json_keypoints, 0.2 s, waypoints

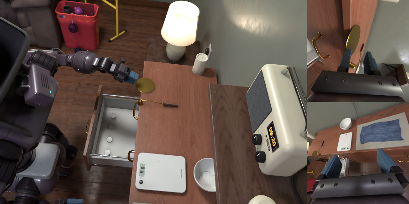R 505 -388 1105, 82 26 -52, 16 -96 -22, 94. L 601 405 844, 93 -12 -36, 35 -6 93, 36. Camera 659 -553 1945, 4 60 -80, 99 6 9
{"right": {"points": [407.0, -419.1, 1167.4, 495.7, -333.6, 1117.7, 514.3, -443.3, 1092.9]}, "left": {"points": [489.5, 420.3, 886.5, 610.3, 403.7, 869.5, 590.8, 407.2, 817.6]}}

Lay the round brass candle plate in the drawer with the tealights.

{"right": {"points": [407.5, -419.0, 1166.9, 496.2, -333.5, 1117.1, 514.7, -443.3, 1092.3]}, "left": {"points": [473.6, 416.3, 852.0, 596.2, 403.8, 853.5, 584.5, 405.8, 799.3]}}
